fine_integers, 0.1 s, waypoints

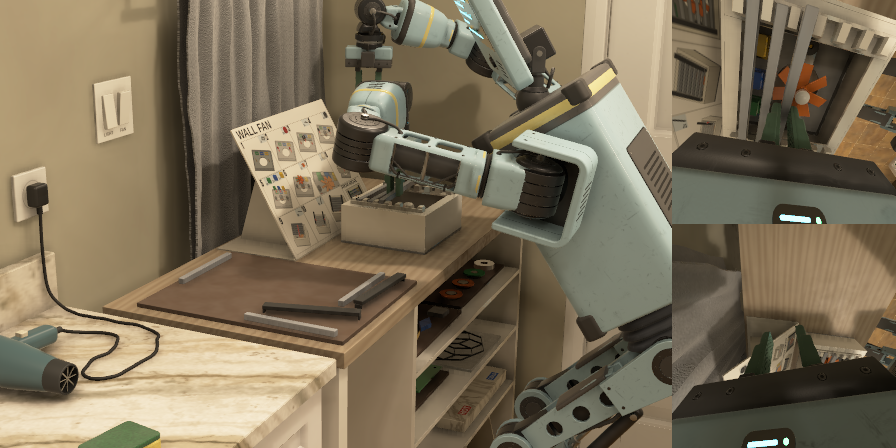R 611 -265 266, 1 0 -100, -96 -29 -1, 32. L 447 -13 108, -1 -6 -100, -100 7 1, 11. Base. Camera -333 2147 706, 38 -88 -28, -92 -39 0
61096,-26512,26561,-25221,18611,-158,3249,44685,-1268,10820,21077,-22642,487,1073,0,0,0

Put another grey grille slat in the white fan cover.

61118,-26517,26580,-25099,18749,-46,3249,44710,-1038,10404,21233,-22804,232,0,29,-47,1
